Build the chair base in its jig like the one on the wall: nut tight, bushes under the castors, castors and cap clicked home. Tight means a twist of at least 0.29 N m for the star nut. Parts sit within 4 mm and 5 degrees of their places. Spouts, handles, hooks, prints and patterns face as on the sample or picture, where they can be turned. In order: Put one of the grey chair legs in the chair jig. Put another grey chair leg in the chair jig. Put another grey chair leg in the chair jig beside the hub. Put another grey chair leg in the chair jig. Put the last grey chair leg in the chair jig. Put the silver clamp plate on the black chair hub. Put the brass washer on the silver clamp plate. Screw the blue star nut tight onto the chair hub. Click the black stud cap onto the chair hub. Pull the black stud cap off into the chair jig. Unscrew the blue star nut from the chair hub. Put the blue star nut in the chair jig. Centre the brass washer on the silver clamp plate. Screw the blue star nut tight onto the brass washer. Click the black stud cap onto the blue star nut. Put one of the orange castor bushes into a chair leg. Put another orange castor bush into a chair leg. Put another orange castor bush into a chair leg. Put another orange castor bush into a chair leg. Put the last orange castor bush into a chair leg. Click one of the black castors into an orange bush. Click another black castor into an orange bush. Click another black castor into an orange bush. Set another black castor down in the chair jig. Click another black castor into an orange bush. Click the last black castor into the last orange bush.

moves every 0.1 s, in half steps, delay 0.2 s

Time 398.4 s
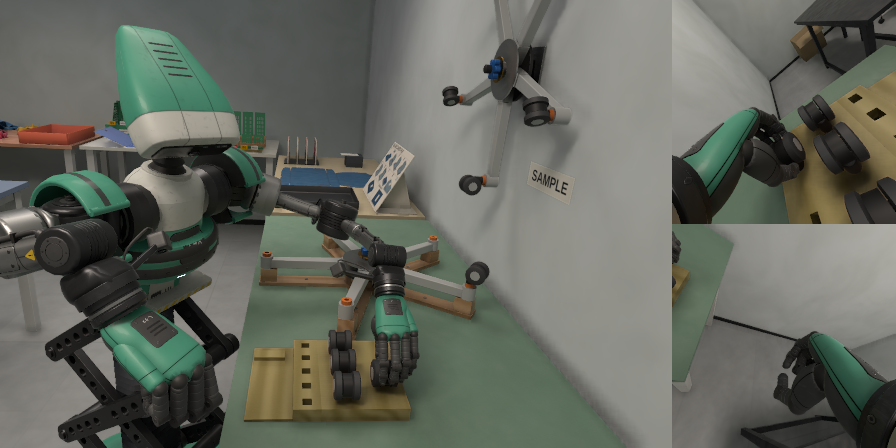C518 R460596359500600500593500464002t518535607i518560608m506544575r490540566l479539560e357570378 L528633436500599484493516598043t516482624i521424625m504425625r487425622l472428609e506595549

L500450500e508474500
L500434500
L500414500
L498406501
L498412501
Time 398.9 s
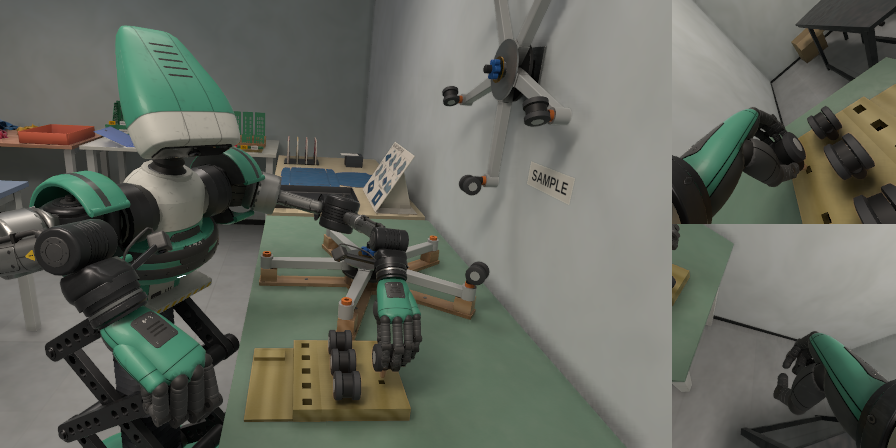C518 R460596358500600500593500464002t518535607i518560608m506544575r490540566l479539560e357570378 L529622436500599484493516598043t516482624i521424625m504425626r487425622l472428609e507590548

L498430501
L500450500
L500468500
hold
hold
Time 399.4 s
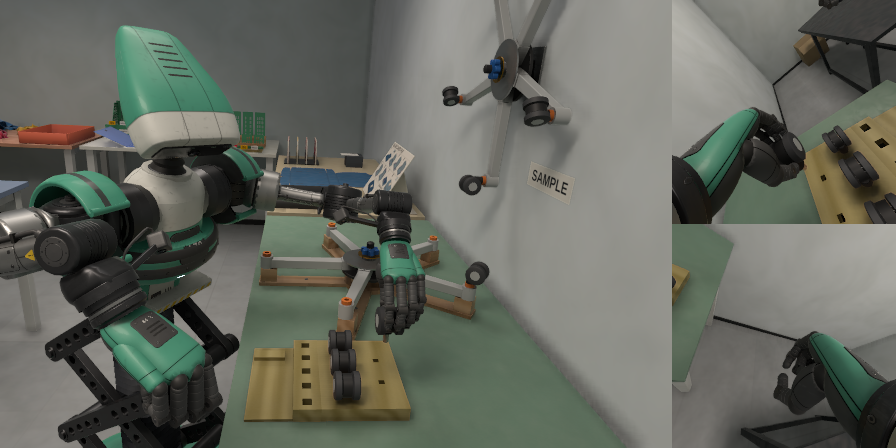C518 R460596358500600500593500464002t518535607i518560608m506544575r490540566l479539560e357570378 L529605436500599484493516598043t516482624i521424625m504425626r487425622l472428609e509583546

hold
B499501500
B498505502
B496513507
B493522512
Lt500471492 B490532517
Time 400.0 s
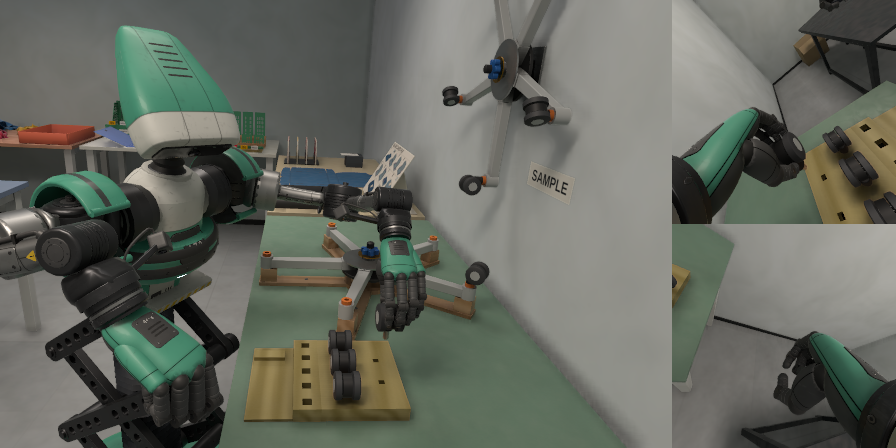C518 R460596359500600500594500465002t518535607i518560608m506544575r490540566l479539560e357570378 L529604437500599484492516598043t516482624i521424625m504425626r487425622l472428609e509583547

B487540521
L500496506 B484547525
B482551527
B481555529
B480558531
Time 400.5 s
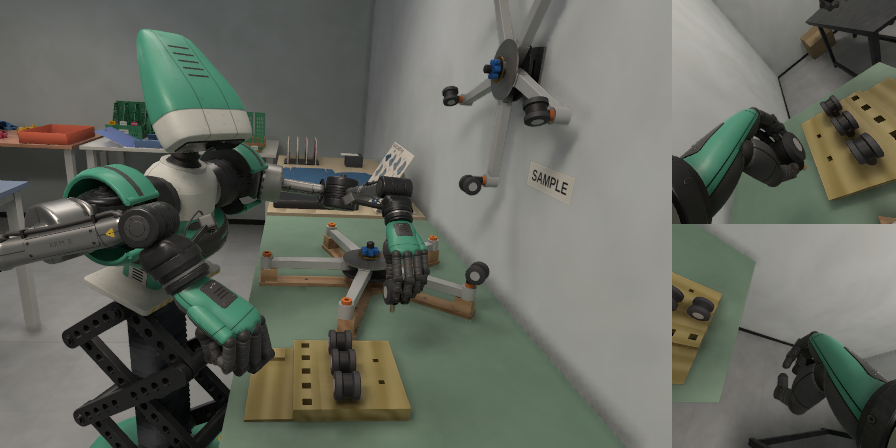C518 R471596381500600500596500470002t518535607i518560608m506544575r490540566l479539560e367570394 L535604463501599484486516598043t516482624i521424625m504425626r487425622l472428609e508583571

B479559532
B480558531
B481555529
B482551527
B484546524
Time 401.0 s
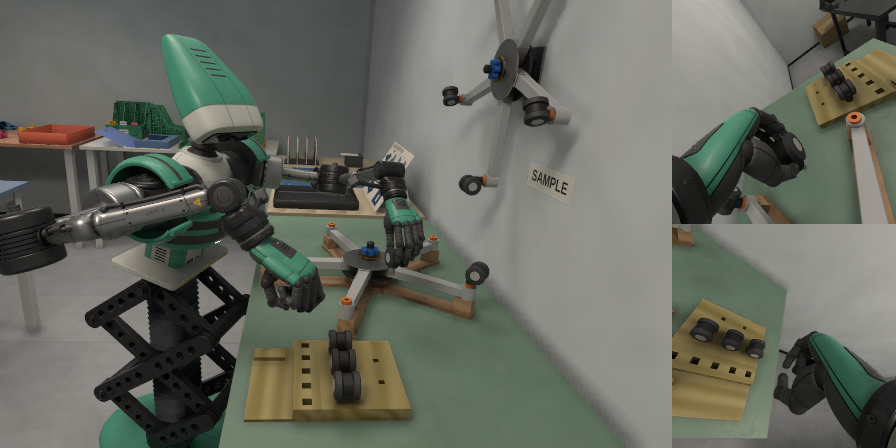C518 R488596425500600500598500482002t518535607i518560608m506544575r490540566l479539560e382570422 L541603514503599484475516595043t516482624i521424625m504425626r487425622l472428609e503583614

B487539521
B490531517
B493522512
B496513507
hold
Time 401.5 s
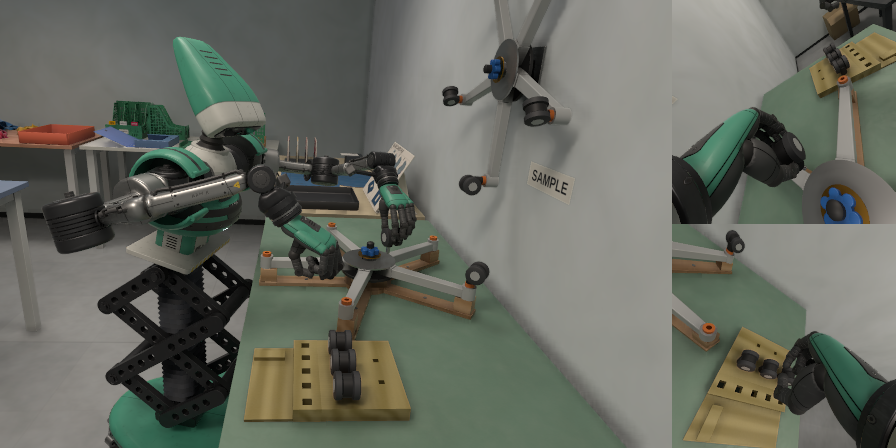C518 R496596454500600499599500490002t518535607i518560608m506544575r490540566l479539560e391570444 L542603547504599484468516593043t516482624i521424625m504425626r487425622l472428609e496583646

hold
hold
hold
hold
L490492503500504500500
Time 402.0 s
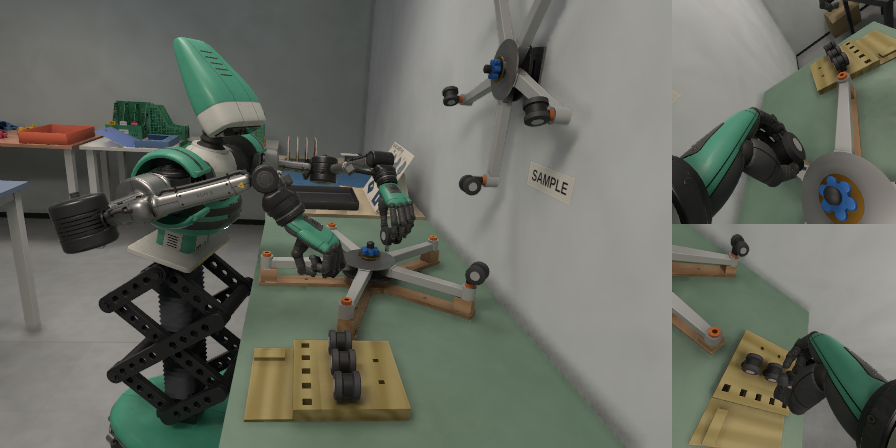C518 R496596456500600500600500490002t518535607i518560608m506544575r490540566l479539560e392570448 L542603549504599485467516593043t516482624i521424625m504425626r487425622l472428609e494583650

L478486502500512500500
L457484504500522500500
L441490505500532500500
L433494507498538501500
L431498506499540502500
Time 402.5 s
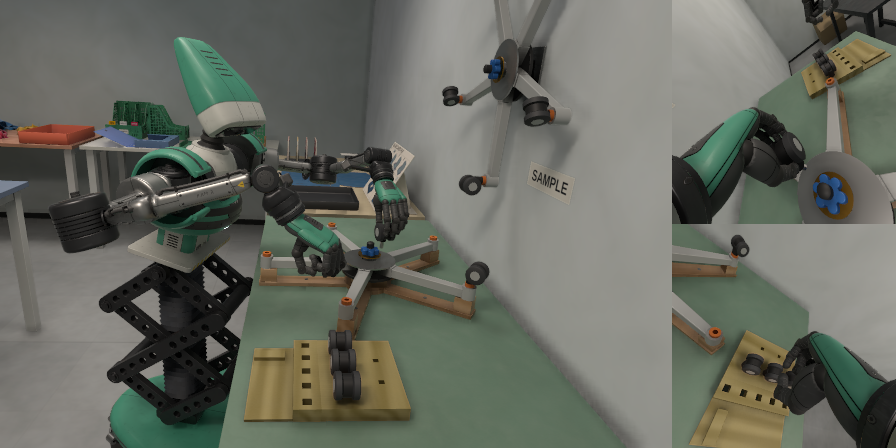C518 R496596456500600500600500490002t518535607i518560608m506544575r490540566l479539560e392570448 L536601550503599484477516596043t516482624i521424625m504425626r487425622l472428609e494583651

L433498505501540502500
L433498505500540500500t499471492
L435500506500542500500e497506503
L435500506499542502500e498506501
L437500506499540502500
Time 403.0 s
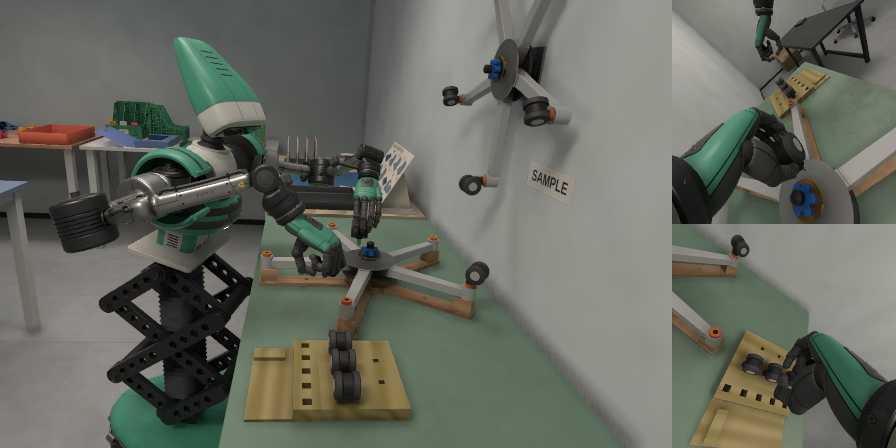C518 R496596456500600500600500490002t518535607i518560608m506544575r490540566l479539560e392570448 L519601552497599483511517598043t515482624i521425625m504425626r487425622l472428609e493586654

L437500506501540502500
L439498505500540500500
L438498503500540500500
L438498503501540502500
L439500505501540502500
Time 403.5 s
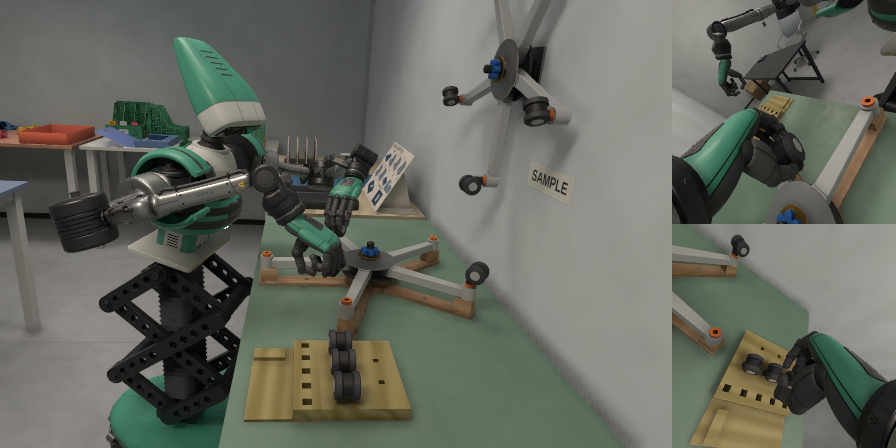C518 R496596456500600500600500490002t518535607i518560608m506544575r490540566l479539560e392570448 L503601553491598485545518587043t514483624i521425625m504425626r487425622l472428609e493588653

L439500505499540502500
L438500503498540501500e505502482
L438498503500540500500
L437498504500540500500t501471492
L435498506501540502500
